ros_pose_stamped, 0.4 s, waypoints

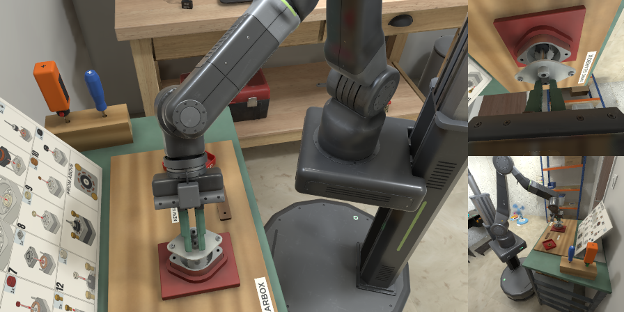R 321 442 966, -20 52 -83, -94 -35 0, 11. Base. Camera 178 780 1564, 15 -67 -73, -98 -22 0
pose: {position: {x: 0.3215, y: 0.4423, z: 0.9665}, orientation: {x: -0.787, y: 0.544, z: 0.239, w: 0.166}}
gripper: {position: 0.0111}
base: {forward: 0.0000, left: 0.0000, turn_left: 0.000}

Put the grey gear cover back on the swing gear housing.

pose: {position: {x: 0.3220, y: 0.4423, z: 0.9517}, orientation: {x: -0.787, y: 0.544, z: 0.239, w: 0.166}}
gripper: {position: 0.0004}
